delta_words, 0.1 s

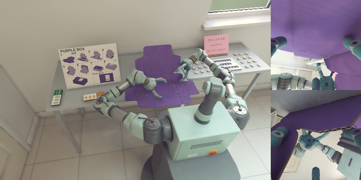R 298 834 977, -77 38 -52, 50 -14 -85, 114, tips 0 -66 147, 56 32 147, -56 32 147. L 161 877 860, 68 70 21, -66 46 59, 115, tips 0 64 147, 58 -33 147, -58 -33 146. Base. Camera 1724, -1 72 70, 100 2 0

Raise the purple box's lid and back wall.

R right 23 down 7 near 25 tipaway 12 ccw 9 tipright 1 open 28t500480498i515508500m485508500 L left 1 down 6 away 1 tipnear 1 open 10t500516497i500500500m500500500 B500500500
